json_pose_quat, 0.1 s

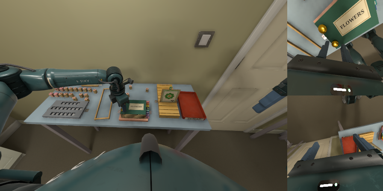R 293 -381 1147, 0 0 -100, 0 100 0, 110. L 431 141 938, -1 1 -100, -76 -65 0, 38. Base. Head 3 46. Camera 110 4 1371, 70 3 -72, 5 -100 0
{"right": {"position": [0.293, -0.381, 1.147], "rotation": [0.000, 0.000, 1.000, 0.000], "gripper": 0.110}, "left": {"position": [0.431, 0.141, 0.938], "rotation": [0.003, -0.909, 0.416, 0.005], "gripper": 0.038}, "base": [0.000, 0.000, 0.000], "head": [0.050, 0.801]}

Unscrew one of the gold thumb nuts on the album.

{"left": {"position": [0.431, 0.141, 0.932]}, "head": [0.048, 0.800]}
